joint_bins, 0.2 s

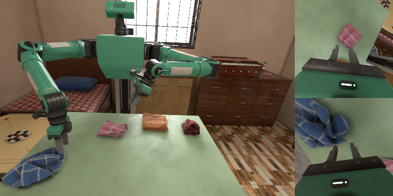R joints 94 25 -116 73 -80 66 -49, 709 -171 832, 3 1 -100, -100 -7 -3, 42. L joints 80 50 -80 117 92 -65 -6, 532 116 967, 10 -49 -86, -94 -32 8, 33. Torso joints 603. Base. Camera 1265 176 1320, -92 2 -40, 0 100 4

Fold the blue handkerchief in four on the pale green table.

122 126 128 123 126 124 123 105 128 128 128 128 128 128 128 76 128 128 128 128
